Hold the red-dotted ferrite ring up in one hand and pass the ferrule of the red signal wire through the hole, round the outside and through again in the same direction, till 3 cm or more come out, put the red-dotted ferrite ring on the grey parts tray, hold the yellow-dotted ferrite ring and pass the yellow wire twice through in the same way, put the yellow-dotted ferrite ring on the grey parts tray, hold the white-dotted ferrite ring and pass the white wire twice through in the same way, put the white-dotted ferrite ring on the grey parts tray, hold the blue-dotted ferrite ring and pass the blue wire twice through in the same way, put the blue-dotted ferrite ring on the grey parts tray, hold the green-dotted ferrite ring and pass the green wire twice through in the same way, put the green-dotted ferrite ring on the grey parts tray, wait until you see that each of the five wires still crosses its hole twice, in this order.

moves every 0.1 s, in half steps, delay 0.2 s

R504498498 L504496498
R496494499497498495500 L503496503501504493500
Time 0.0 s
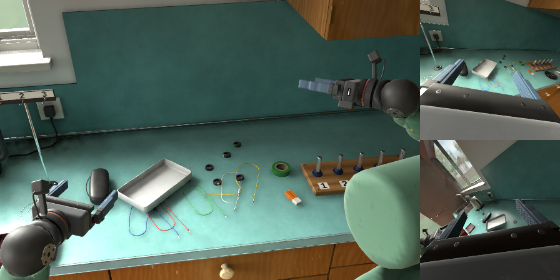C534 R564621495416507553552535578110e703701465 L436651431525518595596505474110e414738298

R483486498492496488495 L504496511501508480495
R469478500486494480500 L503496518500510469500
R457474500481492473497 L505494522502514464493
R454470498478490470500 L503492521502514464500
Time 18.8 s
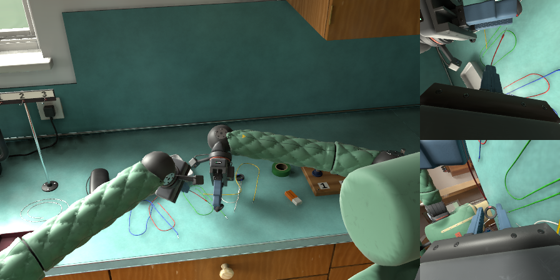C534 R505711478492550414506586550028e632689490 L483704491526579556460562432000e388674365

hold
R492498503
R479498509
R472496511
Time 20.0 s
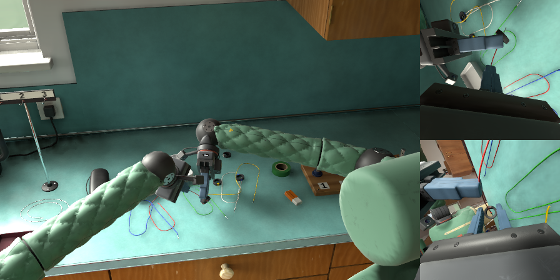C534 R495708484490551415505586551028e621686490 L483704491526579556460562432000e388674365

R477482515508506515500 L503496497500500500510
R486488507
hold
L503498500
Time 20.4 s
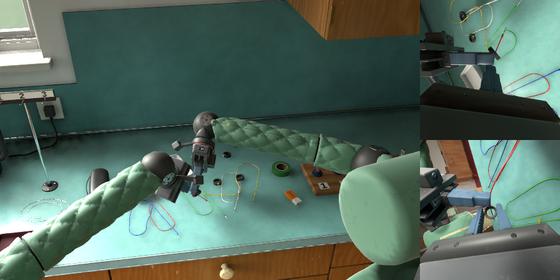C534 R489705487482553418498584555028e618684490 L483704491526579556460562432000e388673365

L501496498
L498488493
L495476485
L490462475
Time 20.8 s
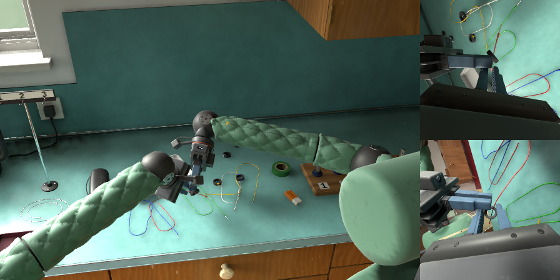C534 R487704488480554418497583556028e618684490 L483704491526579556460562432010e388674365

L492452467502500501506
R501496498495496493500 L511458457510502501500e492486472
R503498500492494485500 L536470452520502498508e492496467
R501498498491492479500 L550482451524504497500
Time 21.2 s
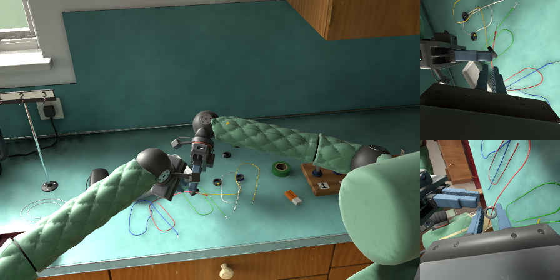C534 R487704488480554418497583556028e618684490 L481698487526578556460562432015e386671360

R503498497493494481500 L555490457524504497503
R503498497495496488500 L544496470520502498500
L534496479515502497500
L520496489
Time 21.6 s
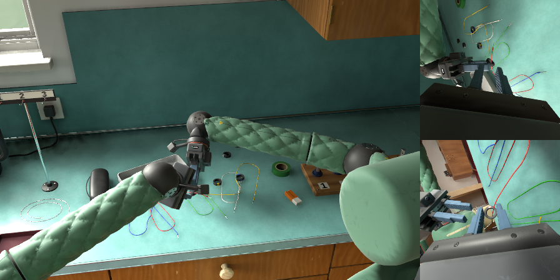C534 R487704488490551415505586551028e612682490 L489694478528569567459572443026e385671353

hold
hold
L501498498
hold
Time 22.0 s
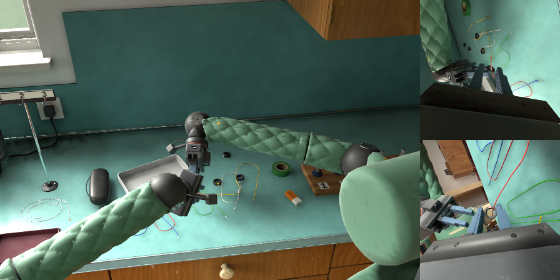C534 R487704488491550414507586550028e611682490 L493694475529564571460576449026e385672352

L503498497502500501500
hold
L506502502498498496500
L511512512493496486500
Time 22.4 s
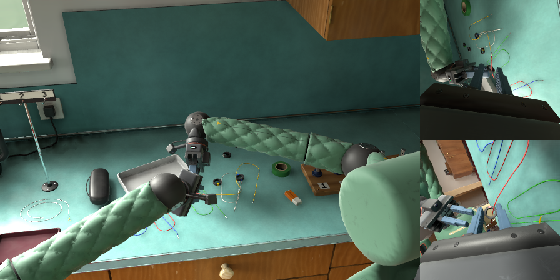C534 R487705488491550414507586550028e611682490 L493694475529564571460576449026e385673352

L514522520490494478497
L518528526487492473500
L519532530487490475500
L524534534492494482500e513526537
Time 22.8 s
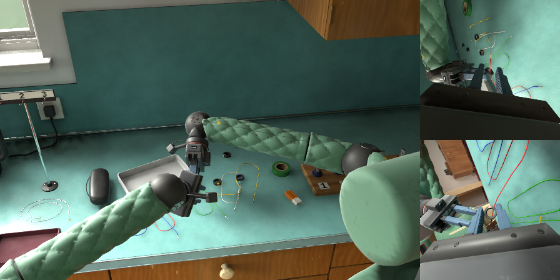C534 R487704488491550414507586550028e611682490 L494697477533564569468577445023e385675353

L524532531496496489500
L519524527
L514516517
hold
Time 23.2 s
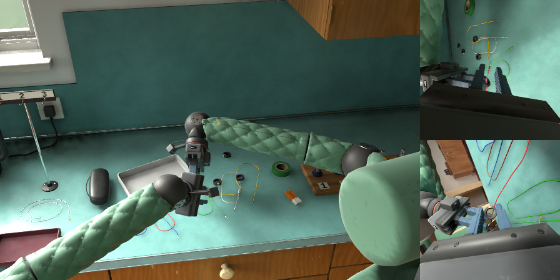C534 R487705488491550414507586550028e611682490 L498704484539564567481576438023e388680359

hold
hold
L503496500500500500477
L503498500
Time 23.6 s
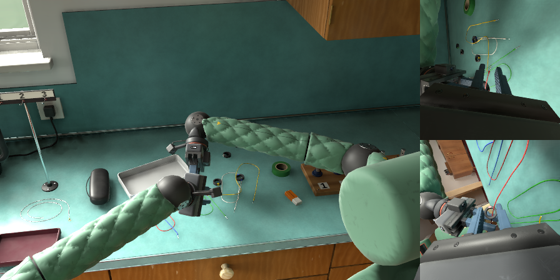C534 R487704488491550414507586550028e611682490 L500706486539563567482576438023e389682362

hold
hold
hold
hold
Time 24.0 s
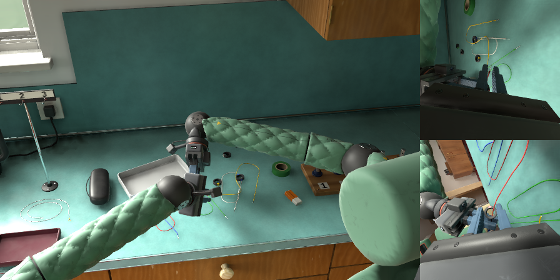C534 R487705488491550414507586550028e611682490 L500707486539563567482576438003e389682362

R500492500500500503500 L501496498502500507500
R492482503499498507500 L501494498507502516500
R484470507498496514500 L500494500512502523500
R477460512497496519500 L498494499515502529500
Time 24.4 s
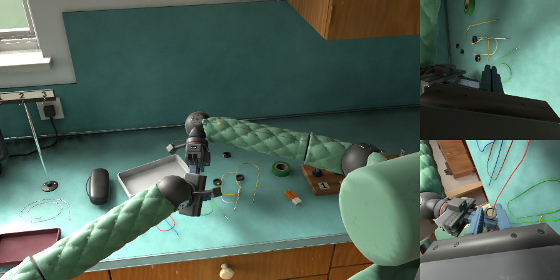C534 R487704488491550414506586550028e611682490 L500707486538564567481576438002e389682362

R474454515497496521500 L496492499515502531500
R471452515497496521500 L497492500515504531500
R471454515497496521500 L497492500515504531500
R471454515496496523500 L498492499515502531500
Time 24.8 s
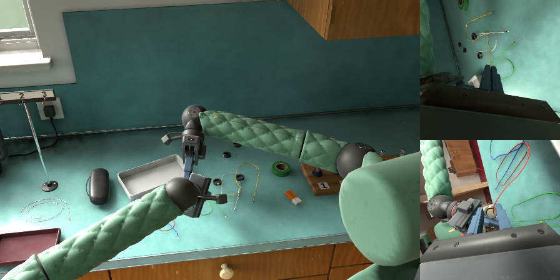C534 R482697491488548413494587549028e606681489 L499706487527563573465577446002e390682364

R475458510496496520500 L497492500515502531500
R482466508497496516500 L498492499515502531500e505500515
R488476505499498510500 L498492499515502531500e504498514
L498492499515502531500
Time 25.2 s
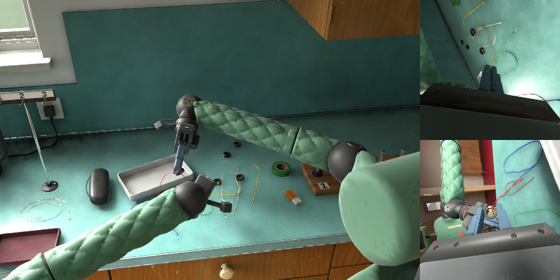C534 R476689494484543411480586546028e600679488 L497705487515560579447572455002e390682367

L497492500515502531500
R504496498499500502500 L500492500515504529500
L501492498510502522518
L501494498
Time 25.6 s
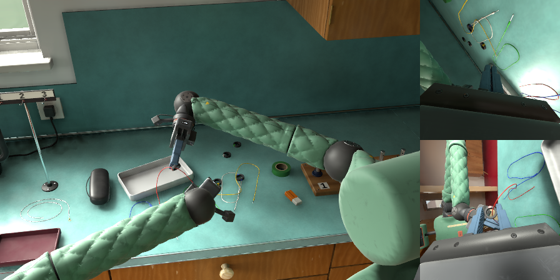C534 R474686495483542411476586546028e597678488 L497704487504553585432564464002e391682369

hold
hold
hold
hold
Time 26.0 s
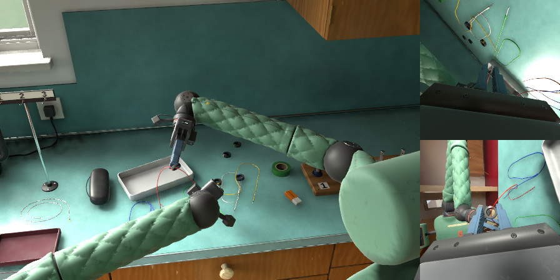C534 R474686495482542411475586545028e597678488 L496703487500549587426558467020e392682370

L502492491501502498500
L498482480503502497500
L486466467504504493505
L470450458506508487500e468464417
